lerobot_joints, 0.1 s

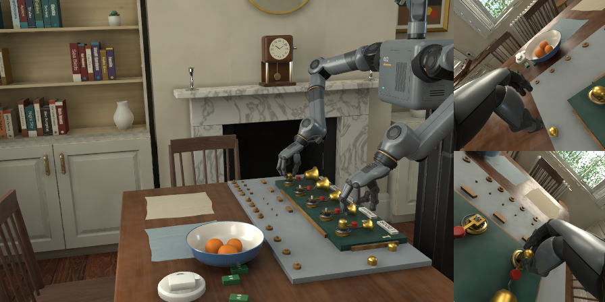R joints 56 67 -109 113 -1 -43 109, 481 -183 86, -1 1 -100, 99 12 0, 17, tips 16 30 123, 25 64 124, 6 63 124, -14 42 56. L joints 13 104 -60 110 23 -12 79, 474 476 182, 0 0 -100, -100 -3 0, 63, tips 17 -7 124, 27 -86 125, 6 -87 125, -13 -40 67. Torso joints 763. Base. Camera 1011 1602 654, -14 -96 -24, -99 15 -3
{"right_j1.pos": 56.0, "right_j2.pos": 67.1, "right_j3.pos": -108.7, "right_j4.pos": 112.6, "right_j5.pos": -1.5, "right_j6.pos": -42.9, "right_j7.pos": 108.7, "right_grip.pos": 18, "right_thumb_x.pos": 16.4, "right_thumb_y.pos": 29.6, "right_thumb_z.pos": 123.3, "right_index_x.pos": 25.0, "right_index_y.pos": 63.6, "right_index_z.pos": 124.5, "right_middle_x.pos": 5.6, "right_middle_y.pos": 63.4, "right_middle_z.pos": 124.3, "right_ring_x.pos": -13.5, "right_ring_y.pos": 42.3, "right_ring_z.pos": 56.4, "left_j1.pos": 12.7, "left_j2.pos": 103.5, "left_j3.pos": -60.2, "left_j4.pos": 110.2, "left_j5.pos": 22.7, "left_j6.pos": -11.9, "left_j7.pos": 78.7, "left_grip.pos": 65, "left_thumb_x.pos": 17.0, "left_thumb_y.pos": -7.1, "left_thumb_z.pos": 123.6, "left_index_x.pos": 27.1, "left_index_y.pos": -86.0, "left_index_z.pos": 124.9, "left_middle_x.pos": 5.6, "left_middle_y.pos": -87.0, "left_middle_z.pos": 125.0, "left_ring_x.pos": -13.1, "left_ring_y.pos": -40.5, "left_ring_z.pos": 66.7, "t1.pos": 763.0, "forward.pos": 0.0, "left.pos": 0.0, "turn_left.pos": 0.0}

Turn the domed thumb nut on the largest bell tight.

{"right_j1.pos": 54.1, "right_j2.pos": 60.4, "right_j3.pos": -104.4, "right_j4.pos": 114.4, "right_j5.pos": 9.9, "right_j6.pos": -65.8, "right_j7.pos": 122.1, "right_grip.pos": 3, "right_thumb_x.pos": 20.2, "right_thumb_y.pos": 54.6, "right_thumb_z.pos": 114.2, "right_index_x.pos": 24.0, "right_index_y.pos": 50.4, "right_index_z.pos": 120.3, "right_middle_x.pos": 5.6, "right_middle_y.pos": 51.0, "right_middle_z.pos": 119.2, "right_ring_x.pos": -13.3, "right_ring_y.pos": 42.0, "right_ring_z.pos": 57.1, "left_j1.pos": 12.7, "left_j2.pos": 103.5, "left_j3.pos": -60.2, "left_j4.pos": 110.1, "left_j5.pos": 22.6, "left_j6.pos": -11.8, "left_j7.pos": 78.8, "left_grip.pos": 66, "left_thumb_x.pos": 17.1, "left_thumb_y.pos": -7.1, "left_thumb_z.pos": 123.6, "left_index_x.pos": 27.2, "left_index_y.pos": -85.8, "left_index_z.pos": 124.9, "left_middle_x.pos": 5.6, "left_middle_y.pos": -87.7, "left_middle_z.pos": 124.9, "left_ring_x.pos": -13.3, "left_ring_y.pos": -40.4, "left_ring_z.pos": 66.1, "t1.pos": 763.3, "forward.pos": 0.0, "left.pos": 0.0, "turn_left.pos": 0.0}
